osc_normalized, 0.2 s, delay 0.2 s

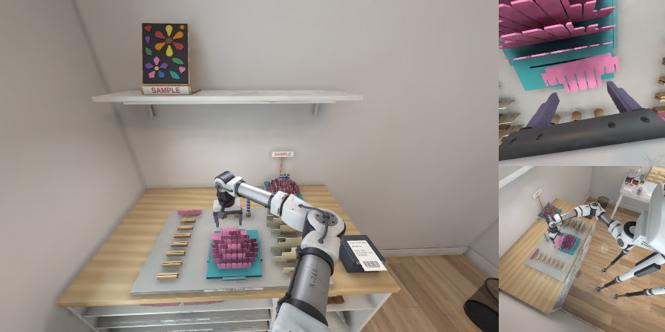R 784 68 72, 0 0 -100, -7 100 0, 90. Base. Camera 261 -3 654, 87 -3 -49, -4 -100 0

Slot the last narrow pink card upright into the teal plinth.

[0.029, 0.008, -0.082, 0.000, 0.000, 0.000, -0.63, 0.000, 0.000, 0.000]
